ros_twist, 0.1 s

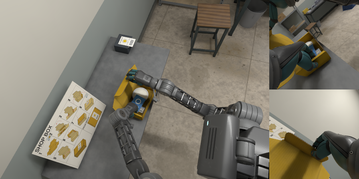R 619 -342 1025, 82 -8 -57, 57 -5 82, 2, tips 16 43 122, 22 59 125, 4 60 125, -13 61 122. L 558 -201 854, 0 -1 -100, 19 98 -1, 6, tips 16 -38 123, 21 -59 125, 4 -58 125, -13 -57 121. Base. Camera 338 133 1973, 22 -40 -89, -94 -34 -8

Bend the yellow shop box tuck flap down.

right_twist: {linear: {x: -0.040, y: 0.006, z: 0.018}, angular: {x: 0.00, y: 0.00, z: 0.00}}
right_gripper: {position: 0.008}
right_thumb: {thumb_x: 0.001, thumb_y: -0.044, thumb_z: 0.005}
right_index: {index_x: 0.000, index_y: 0.031, index_z: 0.000}
right_middle: {middle_x: 0.000, middle_y: 0.031, middle_z: 0.001}
right_ring: {ring_x: 0.000, ring_y: 0.025, ring_z: 0.000}
left_twist: {linear: {x: 0.002, y: -0.003, z: 0.009}, angular: {x: 0.00, y: 0.00, z: 0.00}}
left_gripper: {position: 0.010}
left_thumb: {thumb_x: 0.000, thumb_y: 0.000, thumb_z: 0.000}
left_index: {index_x: 0.000, index_y: 0.000, index_z: 0.000}
left_middle: {middle_x: 0.000, middle_y: 0.000, middle_z: 0.000}
left_ring: {ring_x: 0.000, ring_y: 0.000, ring_z: 0.000}
cmd_vel: {linear: {x: 0.000, y: 0.000}, angular: {z: 0.00}}
